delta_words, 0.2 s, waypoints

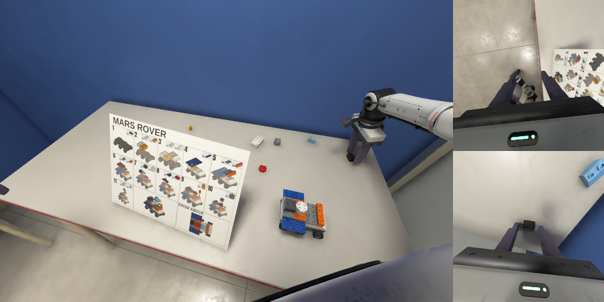R 522 540 479, 21 98 -1, 5 0 100, 53. L -393 255 116, 0 100 0, 26 0 97, 70. Base. Head -15 47. Camera 564, 0 73 68, 100 0 0

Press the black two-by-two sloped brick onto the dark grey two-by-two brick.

R left 1 down 2 away 1 tipaway 0 L right 0 E501500
